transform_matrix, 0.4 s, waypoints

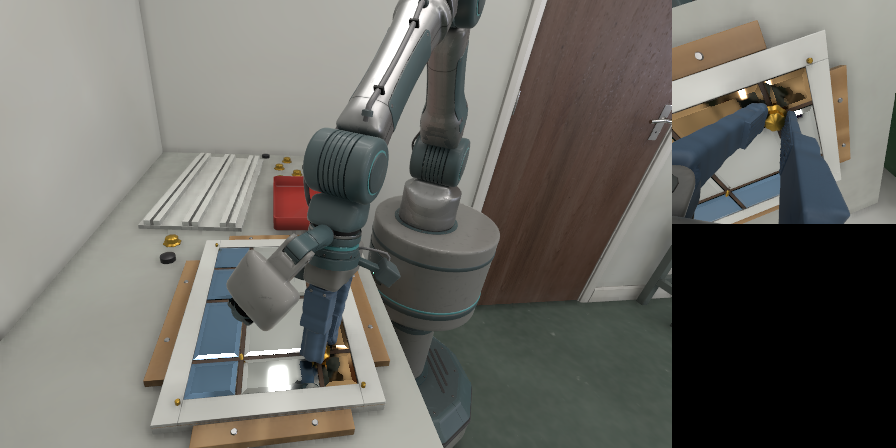R 390 481 34, 11 16 -98, 54 82 20, 22. Base. Camera 440 808 405, -17 -86 -48, -99 15 8
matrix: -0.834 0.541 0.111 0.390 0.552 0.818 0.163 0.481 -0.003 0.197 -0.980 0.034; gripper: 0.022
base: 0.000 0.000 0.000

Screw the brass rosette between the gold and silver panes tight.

matrix: -0.099 0.976 0.195 0.394 0.995 0.097 0.020 0.474 0.001 0.196 -0.981 0.034; gripper: 0.000
